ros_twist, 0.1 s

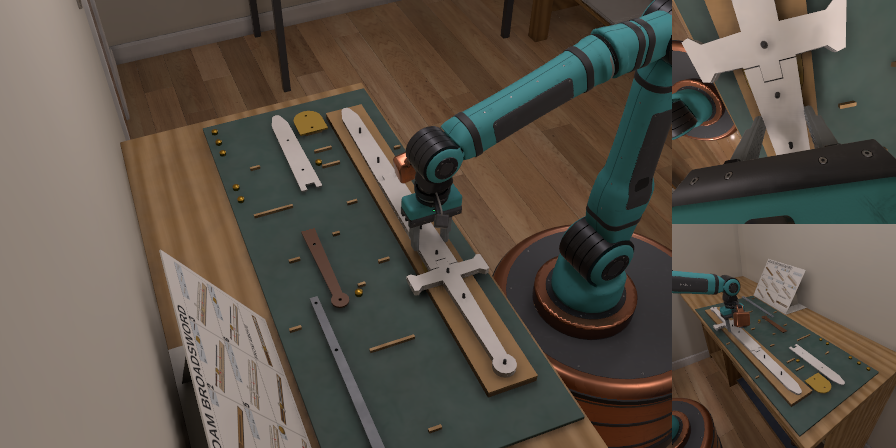R 524 139 49, 0 0 -100, 98 19 0, 55. Base. Camera 812 1183 1167, -7 -71 -70, -99 15 -5

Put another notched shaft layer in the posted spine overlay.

twist: {linear: {x: -0.001, y: 0.000, z: -0.005}, angular: {x: 0.00, y: 0.02, z: 0.00}}
gripper: {position: 0.069}
cmd_vel: {linear: {x: 0.000, y: 0.000}, angular: {z: 0.00}}
